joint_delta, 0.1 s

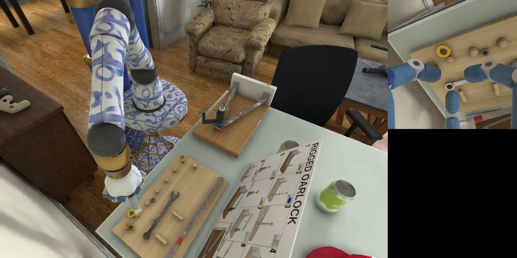R joints 59 30 3 91 -2 54 -90, 343 -433 843, 5 -7 -100, 82 57 0, 31, tips 0 -23 133, 20 12 132, -20 12 133. Torso joints 394. Base. Camera 606 -550 1407, -32 59 -74, 87 49 2

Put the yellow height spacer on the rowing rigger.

R514577502434494532461501i500500500m499500500
